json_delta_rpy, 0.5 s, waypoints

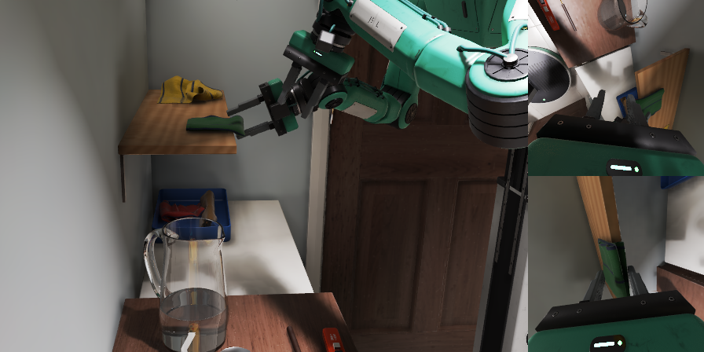R 568 -48 357, 93 -1 -38, -38 0 -93, 44. L 473 143 433, 37 -21 -90, 81 -41 43, 40. Base. Camera 639 1175 618, -10 -95 -30, -99 10 2

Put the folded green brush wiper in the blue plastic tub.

{"right": {"position": {"x": -2.0, "y": -0.3, "z": 3.2}, "rotation": {"roll": 0.0, "pitch": 0.1, "yaw": 0.0}, "grip": 0.33}, "left": {"position": {"x": -0.1, "y": 0.1, "z": 0.0}}, "base": {"forward": 0.0, "left": -0.1, "turn_left": 0.0}}
